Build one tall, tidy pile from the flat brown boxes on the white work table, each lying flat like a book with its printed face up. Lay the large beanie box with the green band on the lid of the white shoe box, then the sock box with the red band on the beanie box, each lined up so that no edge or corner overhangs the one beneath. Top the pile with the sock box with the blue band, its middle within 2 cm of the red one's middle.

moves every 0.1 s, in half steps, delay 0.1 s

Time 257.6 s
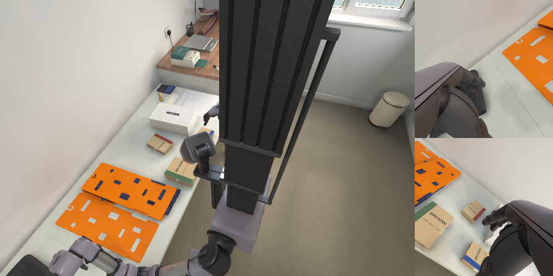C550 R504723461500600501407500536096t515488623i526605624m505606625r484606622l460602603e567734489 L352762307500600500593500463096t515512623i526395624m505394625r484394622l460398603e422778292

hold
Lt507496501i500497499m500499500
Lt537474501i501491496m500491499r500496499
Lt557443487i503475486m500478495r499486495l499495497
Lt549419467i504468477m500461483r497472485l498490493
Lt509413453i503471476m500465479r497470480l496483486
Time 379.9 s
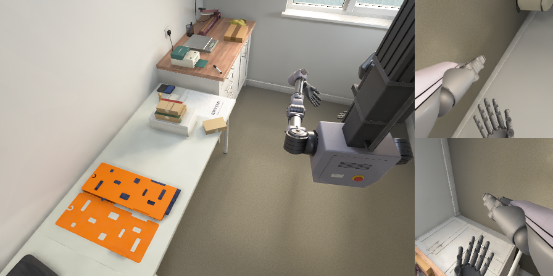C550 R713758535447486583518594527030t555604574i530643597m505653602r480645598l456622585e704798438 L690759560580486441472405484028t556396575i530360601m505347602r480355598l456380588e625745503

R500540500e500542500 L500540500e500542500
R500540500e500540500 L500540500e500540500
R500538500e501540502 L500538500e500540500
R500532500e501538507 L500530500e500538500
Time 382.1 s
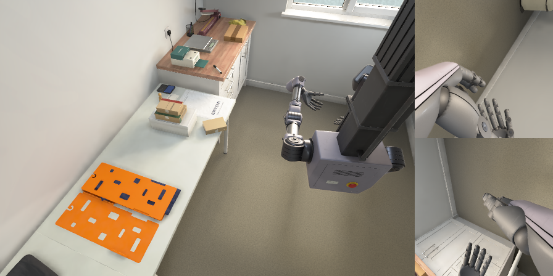C550 R713770535447486584518594527030t555604574i530643597m505653602r480645598l456622585e704813439 L690772560580487441472405484096t519512623i526394624m505393626r484393621l460398603e625760503

L491510508505498509500t499488501i499512501m500509500r501509500l501506503
L479522515509494516500t500490500i499509500m500510500r501510500l501506503
L463536524515492527500t500497500i500503500m500510500r500505500l501506503
L448546531520490536500t500497500i500502500m500505500r500505500l501503501
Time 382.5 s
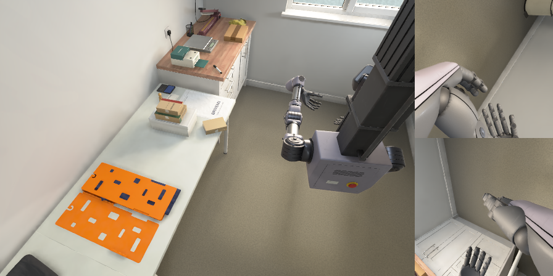C550 R713770535447486583518594527030t555604574i530643597m505653602r480645598l456622585e704813439 L687775562582494442479404479079t515499625i525408626m505403625r485403622l462404606e625760503

L435548538522486544500i500499500m500499500r500504500l501504501
L426546537522486547500t500491500i500503500m500499500
L419546535523488549500t499500500i500501500m500502500
L420540529523490549500t500495500i500502500r500501500
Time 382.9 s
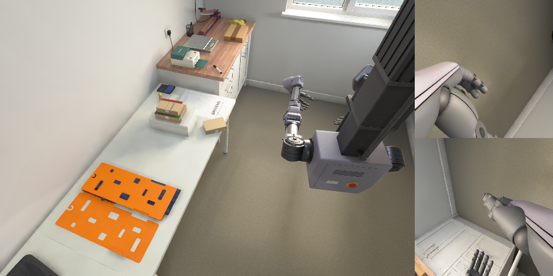C550 R713770535447486583518594527030t555604574i530643597m505653602r480645598l456622585e704813440 L673786570583528452511407464072t515495625i525409626m505407625r485409622l463410608e624761503

L417536523522490550500t500503500i500500499
L418530518519490550500
L417528513519488552500i500499500
L419524507519490552500
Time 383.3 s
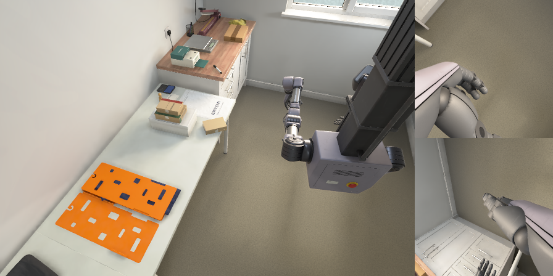C550 R713770535447486583518594527030t555604574i530643597m505653602r480645598l456622585e704813439 L654795576569563465545425453070t515495625i524411625m505409625r485409622l463410608e625765501

L419522498516490552500
L421520491513490552500
L423518487513488552500
L423518481514488554500
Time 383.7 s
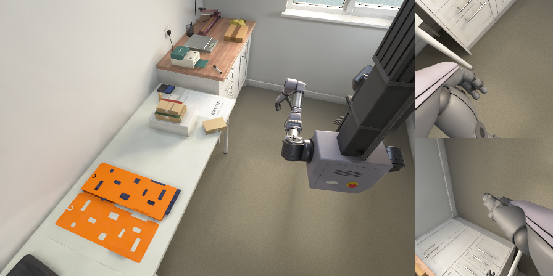C550 R713770535447486583518594527030t555604574i530643597m505653602r480645598l456622585e704813439 L636801577541588479573454450071t515496625i524410625m505409626r485409622l463410608e627772497

L422518477513488555500
L424516473512486553500
L427514473513486552500
L426514472513486552500
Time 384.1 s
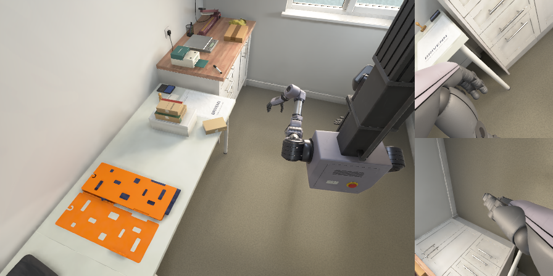C550 R713770535447486583518594527030t555604574i530643597m505653602r480645598l456622585e704813439 L617804573505599490589491455071t515496625i524410625m505409626r485409622l463410608e629782490

L426514469513486552500
L422514467512486553500
L419514467512486553500
L419514467514486554500
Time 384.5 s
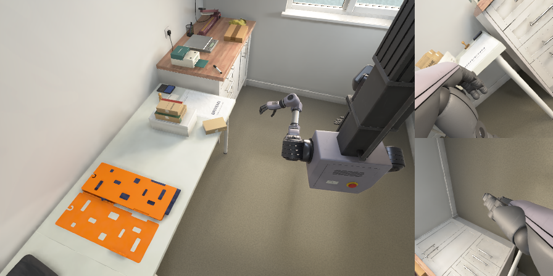C550 R713770535447486583518594527030t555604574i530643597m505653602r480645598l456622585e704813439 L600807567467595498589530466071t515496625i524410625m505409626r485409622l463410608e626792482

L418516465514488554500
L418518465513490552500
L412520462512490553500
L408518458513490555500
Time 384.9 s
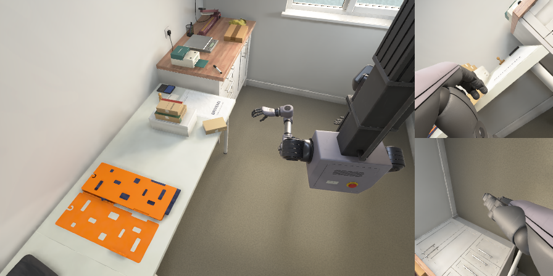C550 R713770535447486583518594527030t555604574i530643597m505653602r480645598l456622585e704813440 L581809559434575502573565478071t515496625i524410625m505409626r485409622l463410608e617802474

L407516456514492554500
L407514453513492552500
L409508452513494552500
L410504451513498552500
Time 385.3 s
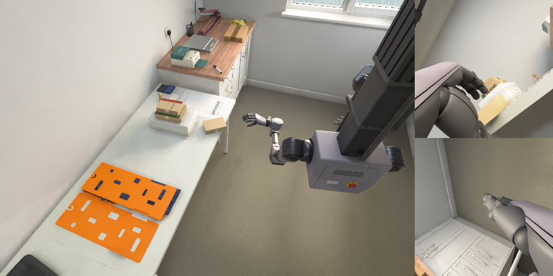C550 R713770535447486583518594527030t555604574i530643597m505653602r480645598l456622585e704813439 L560811550409542503542590490071t515496625i524410625m505409626r485409622l463410608e602809466

L420502453513500546500
L438498461510502539500
L457496474505504527500
L476498484503502516500
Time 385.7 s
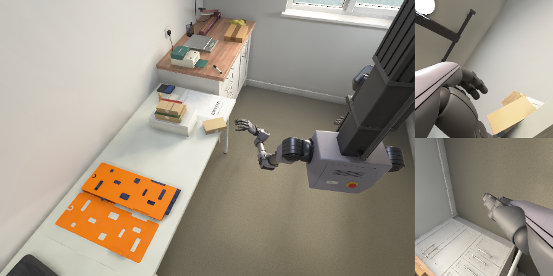C550 R713770535447486583518594527030t555604574i530643597m505653602r480645598l456622585e704813439 L543810540400508505508600498071t515496625i524410626m505409626r485409622l463410608e585811459

L489500493502500506500
hold
L500500500
hold
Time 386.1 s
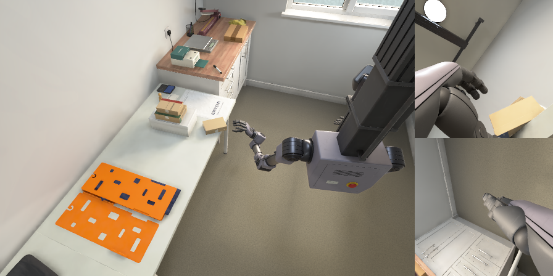C550 R713770535447486583518594527030t555604574i530643597m505653602r480645598l456622585e704813439 L539809538400500506500600500071t515496625i524410625m505409626r485409622l463410608e581811457

hold
L494500500t500499500i500502500m500502500r500503500l501506501
L484500500t500497500i500505500m500505500r500505500l502507501
L466498500m500505500r500505500
L449498499t500497500i500505500m500505500r500505500
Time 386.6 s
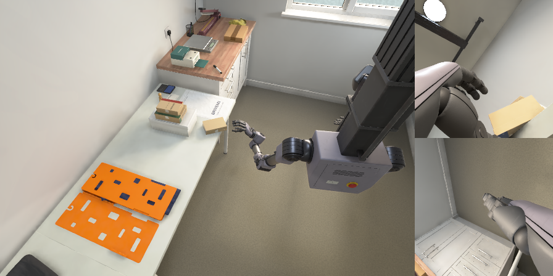C550 R713770535447486583518594527030t555604574i530643597m505653602r480645598l456622585e704813439 L538809538400500506500600500068t515495625i524412625m505412626r486412622l464415609e581811457

L443500499t500497500i500504500m500504500
L446500499t500497500
L463498500t500497500r500501500
L480498501t500499500i500502500m500501500
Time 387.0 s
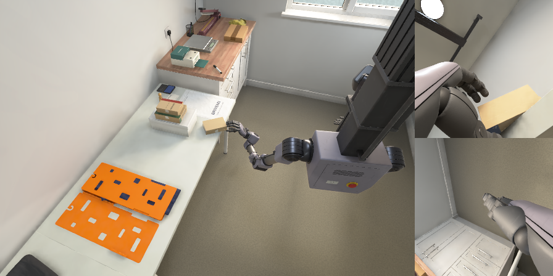C550 R713770535447486583518594527030t555604574i530643597m505653602r480645598l456622585e704813439 L526809537400500506500600500059t515491625i524417625m505417626r486417622l464417609e574809457

L493500501t500491499i500506499m500503499
Lt500499500i500500499m500500499
Li500498500m500499500
L500500500t500503500
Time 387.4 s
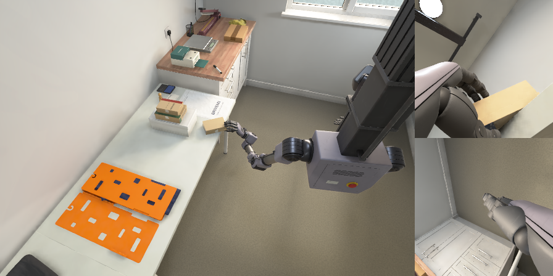C550 R713770535447486583518594527030t555604574i530643597m505653602r480645598l456622585e704813439 L523809537400500506500600500051t515486624i523421625m505419625r486417622l464417609e573808458

Lt500498500i500503501m500501501r500502500l500502500
L498500501t500495500i500505500m500505500r500505500l501505500
L495500504498500501500i500505500m500505500l501505500
L494498505t500496500i500505500m500505500r500505500l501505500
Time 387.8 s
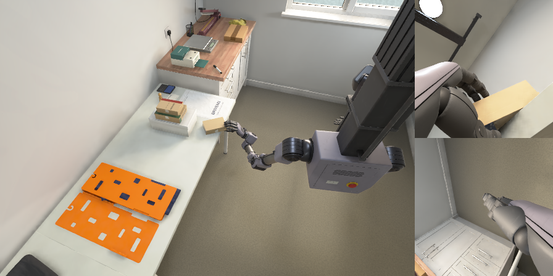C550 R713770535447486583518594527030t555604574i530643597m505653602r480645598l456622585e704813439 L523809538400500506500600500051t515486625i523421625m505419626r486419622l465419609e573808458

L494498502t500496500i500505500m500505500r500505500l501505500
Lt500496500i500505500m500505500r500505500l501505500
L500500500t500496500i500505500m500505500r500505500l501505500
Lt499500500i500499500m500505500r500505500l501505500
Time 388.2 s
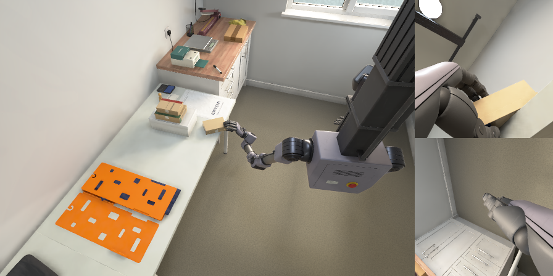C550 R713770535447486583518594527030t555604574i530643597m505653602r480645598l456622585e704813439 L522808538400500506500600499040t515482625i523426625m505426625r487426622l466426609e572808458

Lt500492498i500504499m500502499r500505500l501504500
Lt501483496i499508498m500503498
L500502500t502476494i499512497m500505498r500503499
Lt501485497i499508499m500504499
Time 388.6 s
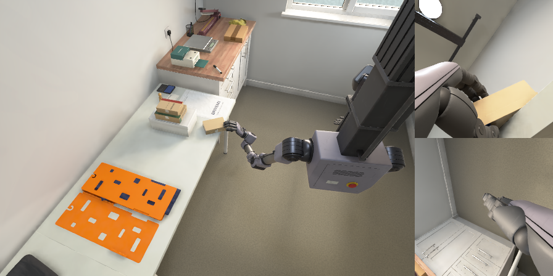C550 R713770535447486583518594527030t555604574i530643597m505653602r480645598l456622585e704813439 L522808538400500506500600499038t515480624i523427625m505427625r487430622l467431609e572808458

hold
hold
L502498499500502500500r500502500
L503498495500504500500
L504498486500510500500
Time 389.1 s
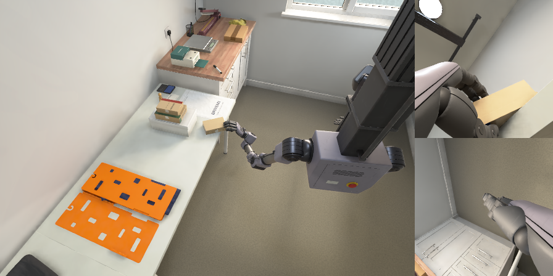C550 R713770535447486583518594527030t555604574i530643597m505653602r480645598l456622585e704813439 L522808538400500507500600499037t515479624i523427625m505427625r487430621l467431609e572808458

L507498478500516500500
L509498471500520500500
L512500468500522500500
L509500471501522502500
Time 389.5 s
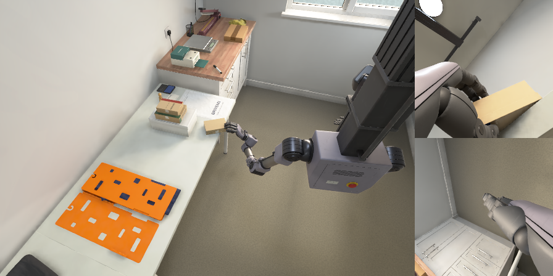C550 R713770535447486583518594527030t555604574i530643597m505653602r480645598l456622585e704813439 L524808534402500517500600499037t515479624i523428626m505427625r487430622l467431609e569810448

L508500475501520502500
L505500485500512500500
L503502492500506500500
hold
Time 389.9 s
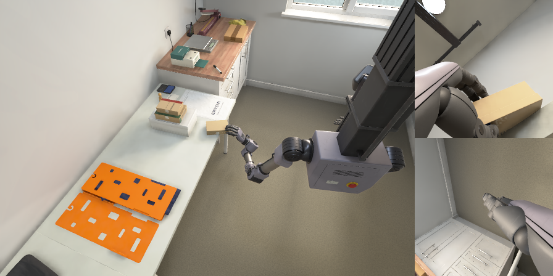C550 R713770535447486583518594527030t555604574i530643597m505653602r480645598l456622585e704813439 L526808529405500530500600499037t515479624i523428626m505427625r487430622l467431609e565811437

hold
L500500500
hold
Lt501489498i500506499m500503499
Lt500496500i500502500m500501500r500501500
Lt500501500i500499500m500499500r500499500
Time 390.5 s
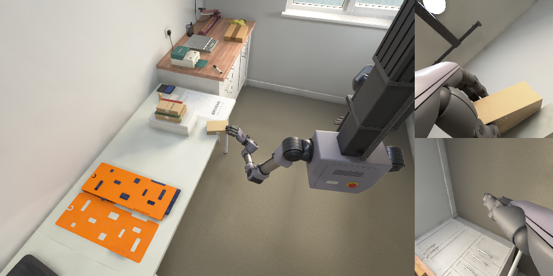C550 R713770535447486583518594527030t555604574i530643597m505653602r480645598l456622585e704813439 L526809529405500531499600500038t515480624i523427626m505427625r487430622l467431609e565811436

Ll500499500
Li500499500m500499500r500499500l500498500
Lt500501500i500499500m500499500r500499500
Lt500503500i500497500m500497500r500496500l499496500
Lt500507500i501493500m500494500r499492500l498492500
Lt500508500i501492500m500492500r499489500l498490500
hold
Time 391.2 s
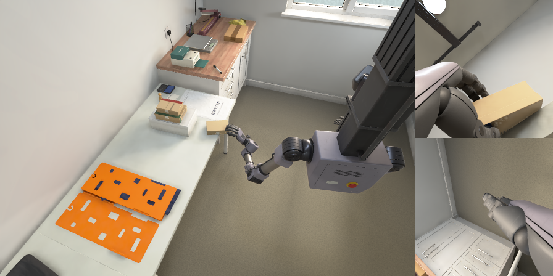C550 R713770535447486583518594527030t555604574i530643597m505653602r480645598l456622585e704813439 L526809529405500531500600500047t515484624i523423626m505423625r487425622l466426609e565811436

Ll499495500
Ll499496500
hold
Ll500499500
hold
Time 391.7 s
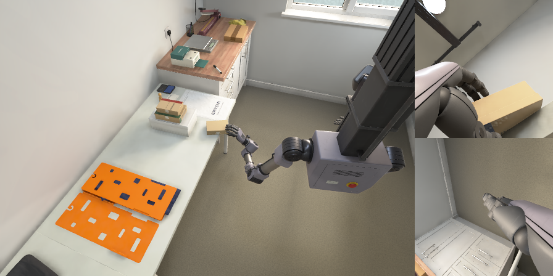C550 R713770535447486583518594527030t555604574i530643597m505653602r480645598l456622585e704813439 L526809529405500531500600500058t515490624i524417626m505417625r486417622l464416609e565811436

Lt500499500
L500500503500498500500
L497500508500492500500
L493500516500484500500
L488498526500474500500
L485500531502468499500
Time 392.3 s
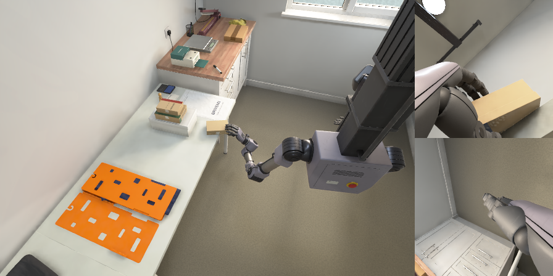C550 R713770535447486584518594527030t555604574i530643597m505653602r480645598l456622585e704813439 L525809531403499525499600500058t515490624i524417626m505417625r486417622l464416609e566811441

L485500531502468499500
L488498529499472498500
L490500519499480498500
L495500510502488499500
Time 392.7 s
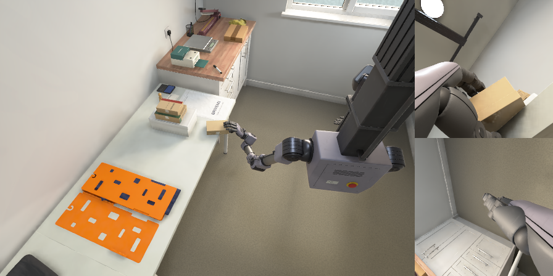C550 R713770535447486584518594527030t555604574i530643597m505653602r480645598l456622585e704813439 L522808536400500503500600500058t515490624i524417626m505417625r486417622l464416609e572808458

hold
L500500500
hold
hold
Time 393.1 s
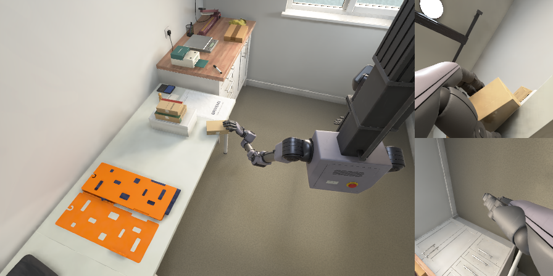C550 R713770535447486584518594527030t555604574i530643597m505653602r480645598l456622585e704813439 L521809537400500498500600501058t515490624i524417626m505417625r486417622l464416609e573806463

L498500501497500500500t500498500i500501500m500502500r500502500l500502500
Lt500495500i500504500m500505500r500505500l501505500
Lt500495500m500505500l501505500
Lt500495500i500505500m500505500r500505500l501505500
L498500501t500496500i500505500m500505500r500505500l501505500
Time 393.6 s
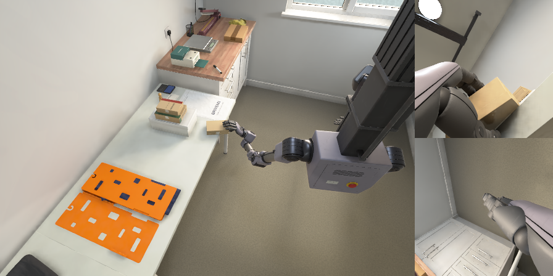C550 R713770535447486583518594527030t555604574i530643597m505653602r480645598l456622585e704813439 L521809537400500498500600499050t515486624i523420626m505421625r486421622l465421609e573806462

Lt500496500i500505500m500505500r500505500l501505500
L500500500t500496500i499506500m500505500r500505500l501505500
Lt500496500i499506500m500505500r500505500l501505500
Lt500501500i499506500m500500499r500505500l501505500
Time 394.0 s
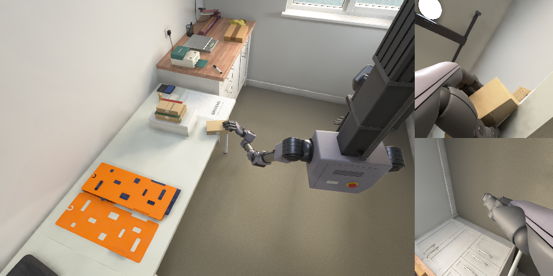C550 R713770535447486583518594527030t555604574i530643597m505653602r480645598l456622585e704813439 L521808538400500498500600499040t515482624i523426626m505426626r487426622l466427609e573806463

Lt501490499i500505499m500503499r500502499l500501500
Lt502479495i499510497m500505498r500503499
L502498499t503470491i499514496m500508498r500504499l500501500
L502488499t502472492r500504499
L500478500t502471492i499516496m500509498l500502500
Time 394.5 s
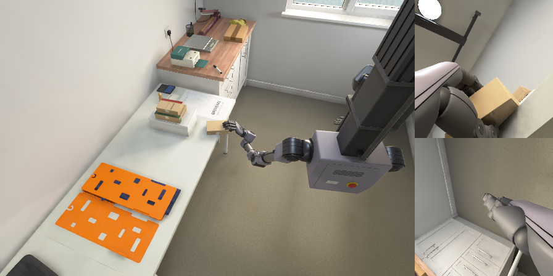C550 R713770535447486583518594527030t555604574i530643597m505653602r480645598l456622585e704813439 L521808537400500498500600499036t515480624i523429625m505428625r487428622l467428609e573806462

L498470501l500502500
L498468501l500502500
L498474501i499515496l500502500
L500484500
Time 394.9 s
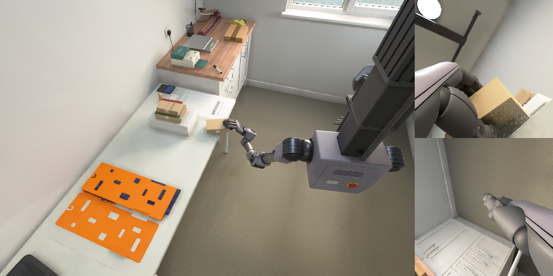C550 R713770535447486583518594527030t555604574i530643597m505653602r480645598l456622585e704813439 L521803537400501498501600499035t515480624i523429625m505429625r487429621l467429609e571807460

L500492500
hold
hold
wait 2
L498496504498502501500
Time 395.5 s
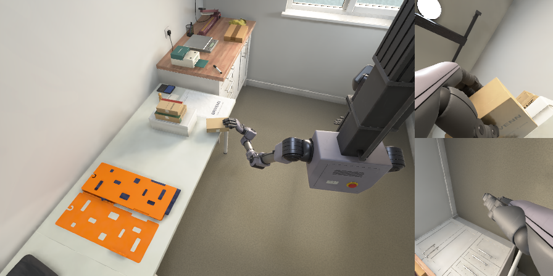C550 R713770535447486583518594527030t555604574i530643597m505653602r480645598l456622585e704813439 L521801537400501498501600499035t515480624i523429625m505429625r487429621l467430609e571807460

L494490508497504497500
L483476517492506488500l499502500
L477462528485510479500l499502500
L474446543478516471500l499501500
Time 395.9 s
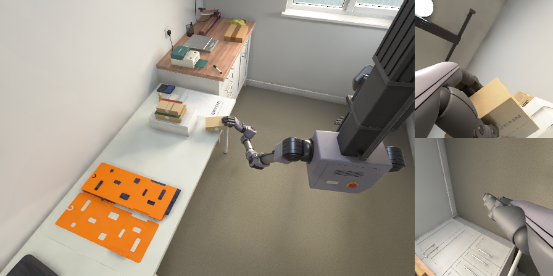C550 R713770535447486583518594527030t555604574i530643597m505653602r480645598l456622585e704813439 L518798540400508501507600495035t515480624i523429625m505429625r487429621l467430610e569807459

L476436555473520465500l499501500
L485430566472524461500l499502500
L492426573473526460500l499502500
L501432575473528460500l499502500
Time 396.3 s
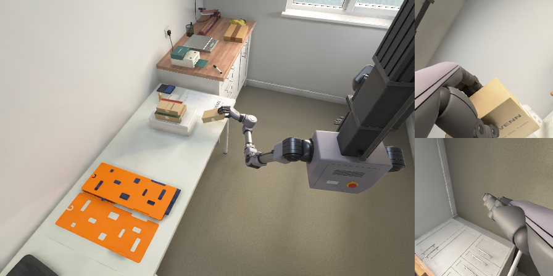C550 R713770535447486583518594527030t555604574i530643597m505653602r480645598l456622585e704813439 L514786553407536512532591473035t515480624i523429625m505429625r487429621l467430610e564804459

L507432579475530458500l499502500
L512440579476530460500l498502500
L515442579479532460500l498502500
L515450579480534459500l498502500
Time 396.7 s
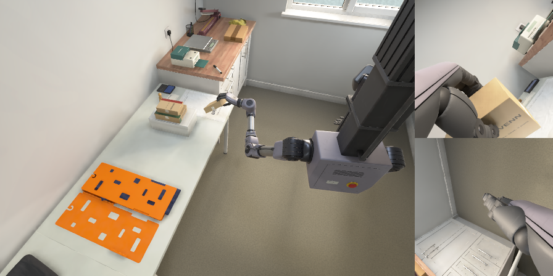C550 R713770535447486584518594527030t555604574i530643597m505653602r480645598l456622585e704813439 L516774570427566520549570448035t515480624i523429625m505429625r487429621l467430610e564796472

L515456576482534460500t502471491l498502500
L514466572483536462500l498502500
L512476569482538460500l498502500
L505488559480538462500l498502500
